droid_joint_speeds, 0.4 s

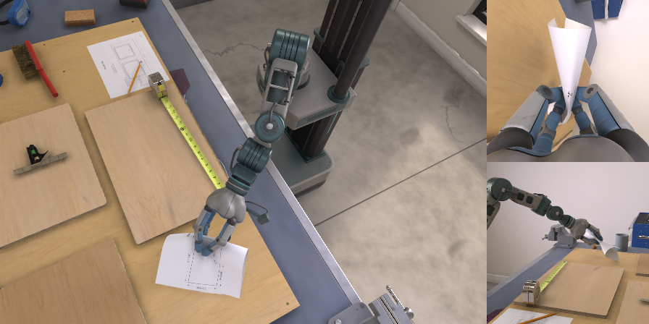R joints -39 -10 25 95 15 2 51, 664 513 140, 73 45 -52, 68 -37 64, 3, tips 0 -11 160, 12 0 159, 0 12 160, -12 0 160. Torso joints 512. Camera 772 768 1037, -30 -41 -86, -88 47 8

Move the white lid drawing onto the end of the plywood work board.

[-0.13, -0.02, 0.32, -0.02, 0.16, -0.34, 0.28, 1.00, 0.000, 0.000, 0.000, 0.000, 0.000, 0.000, 0.000, 0.000, 0.000, 0.000, 0.000, 0.000, 0.000]
